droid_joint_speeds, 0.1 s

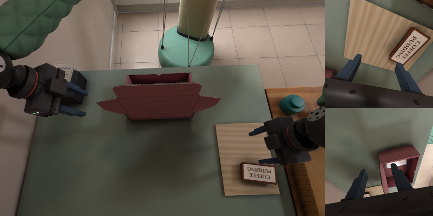R joints 54 0 -17 53 39 -108 -94, 984 -46 189, -18 36 -91, -90 -43 1, 50. L joints 39 44 -36 78 60 -83 -42, 883 469 101, 15 -16 -98, 84 54 4, 72. Torso joints 900. Base. Camera 1041 234 624, -29 -15 -95, -40 92 -2

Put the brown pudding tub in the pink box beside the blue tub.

[0.00, 0.00, 0.00, 0.01, 0.00, 0.00, 0.00, 0.54, 0.46, -0.18, -0.15, -0.90, 0.19, -0.16, -1.28, 0.34, 0.000, 0.000, 0.000, 0.00]
